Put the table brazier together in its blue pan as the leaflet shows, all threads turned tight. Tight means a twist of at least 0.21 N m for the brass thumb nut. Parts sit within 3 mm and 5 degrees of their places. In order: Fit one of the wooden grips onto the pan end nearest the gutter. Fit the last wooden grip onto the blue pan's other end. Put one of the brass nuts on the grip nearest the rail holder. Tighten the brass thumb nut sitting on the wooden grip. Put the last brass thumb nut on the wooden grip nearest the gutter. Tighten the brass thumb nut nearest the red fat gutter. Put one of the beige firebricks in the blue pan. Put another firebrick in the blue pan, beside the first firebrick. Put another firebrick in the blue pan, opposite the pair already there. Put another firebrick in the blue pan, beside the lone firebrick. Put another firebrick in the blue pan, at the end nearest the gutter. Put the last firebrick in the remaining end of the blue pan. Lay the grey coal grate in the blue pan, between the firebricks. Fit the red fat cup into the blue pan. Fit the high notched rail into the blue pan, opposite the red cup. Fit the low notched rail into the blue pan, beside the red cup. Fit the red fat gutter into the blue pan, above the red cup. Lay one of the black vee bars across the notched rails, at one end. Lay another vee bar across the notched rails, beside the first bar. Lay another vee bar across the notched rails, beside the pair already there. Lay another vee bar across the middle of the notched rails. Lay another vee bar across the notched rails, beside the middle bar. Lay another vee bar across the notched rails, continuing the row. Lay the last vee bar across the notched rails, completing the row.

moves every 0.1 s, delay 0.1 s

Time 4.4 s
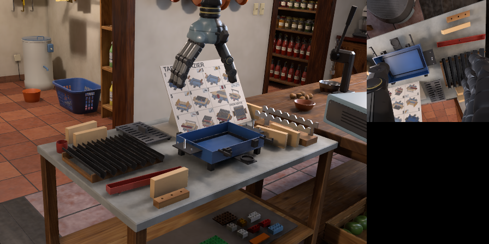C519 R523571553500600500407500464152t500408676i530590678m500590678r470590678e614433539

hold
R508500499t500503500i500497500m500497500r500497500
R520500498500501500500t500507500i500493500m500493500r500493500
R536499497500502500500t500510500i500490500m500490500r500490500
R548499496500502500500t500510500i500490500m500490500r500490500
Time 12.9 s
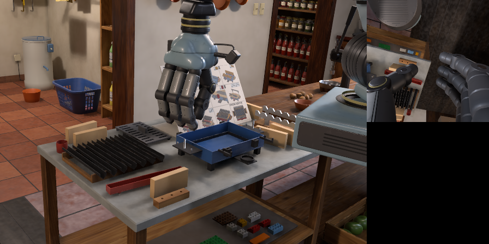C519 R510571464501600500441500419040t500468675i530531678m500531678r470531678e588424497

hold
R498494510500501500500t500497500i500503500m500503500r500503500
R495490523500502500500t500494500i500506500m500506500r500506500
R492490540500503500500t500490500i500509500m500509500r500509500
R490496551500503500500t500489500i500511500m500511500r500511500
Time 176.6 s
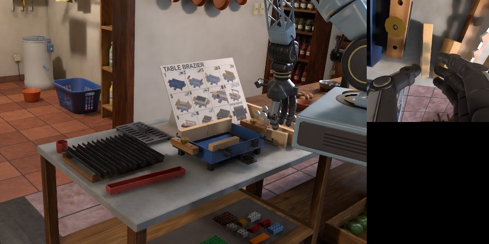C519 R599626621509599511559486580026t500474676i530523678m500523678r470523678e565455568

R499512501500501500500e502507511
R499515501e504509514
R499517500e509508517
R500514500500500501500e509506515
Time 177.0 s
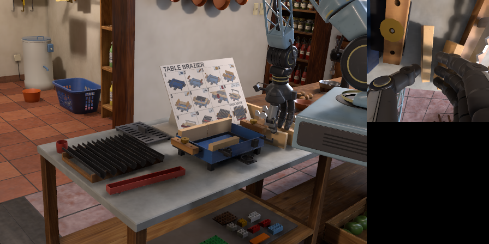C519 R599630622509599511559486579026t500474676i530523678m500523678r470523678e566458572

R500509500e508504511
R499504500
hold
hold
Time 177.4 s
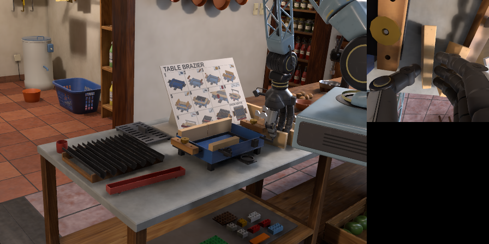C519 R599635622508599511560486579026t500474676i530523678m500523678r470523678e569460577

Rt500502500i500498500m500498500r500497500
Rt500506500i500495500m500495500r500494500
Ri500495500
Rt500505500i500495500m500495500r500494500
Rt500504498i500498499m500499499r500498499
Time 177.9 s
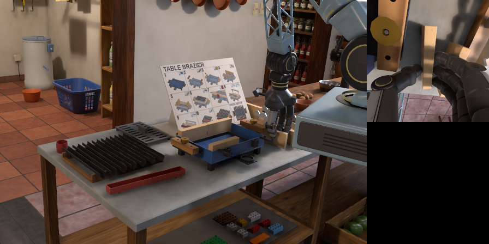C519 R599635622508599511559486579021t500477676i530521678m500521678r470520678e569460577

Rt500511495i500495498m500495498r500494497
Rt500518492i500491497m500492497r500490496
hold
Rt500518493i500491497m500491497r500490497
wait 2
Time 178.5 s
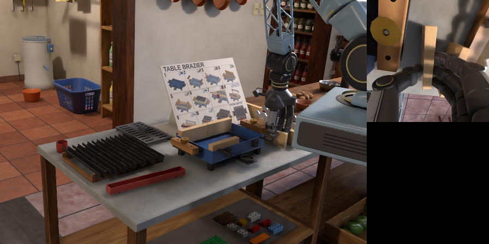C519 R599635622508599511559486579015t500480675i530518678m500518677r470518678e569460577

R501492500r500490496
R501483500
R500471499
R499462499
R499452499e495473458
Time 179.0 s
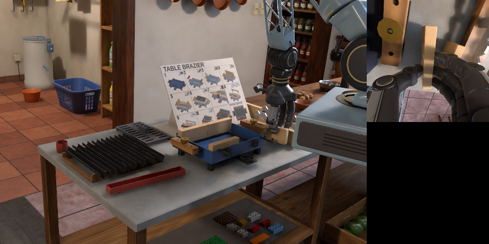C519 R599629622508599511560486579015t500480675i530518678m500518677r470517678e566457571

R497446498500499500500e507467455
R491449490500495500500e512466452
R484458482500488499500
R479472478499476499500t500516493m500492497r500491497
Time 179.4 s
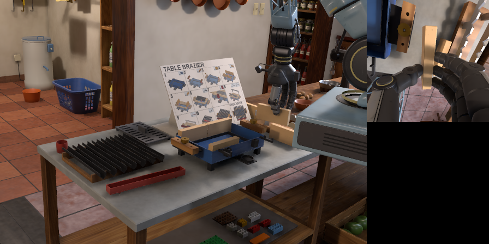C519 R597609621507599512558487581015t500480675i530518678m500518677r470517678e567445554

R480484478499466500500
R481493479498460501500
R481496478498459501500
R479497478498459500500
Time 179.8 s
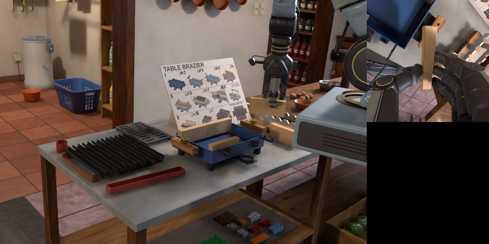C519 R589602612502599512520487597015t500480675i530518678m500518677r470517678e577435543

R478498477498459500500
R476499475498459500500
R475501472498461500500
R476508473499470500500
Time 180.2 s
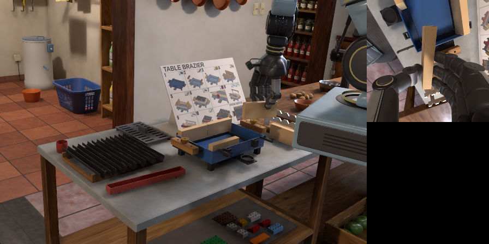C519 R580601603496599510463490592015t500480675i530518678m500518677r470517678e586431541

R480516478499480501500
R488521487499490501500
R496519495499497501500
R500511499
